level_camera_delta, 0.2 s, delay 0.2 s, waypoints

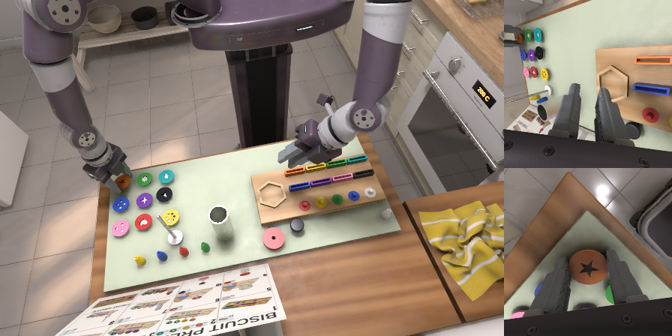R -424 741 431, 0 100 -1, 44 1 90, 45. L 49 605 397, -64 77 7, 76 64 -9, 22. Base. Camera 776, -5 85 53, 100 6 0

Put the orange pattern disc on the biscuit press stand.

R607443493492489472497 L500500500 B500500500
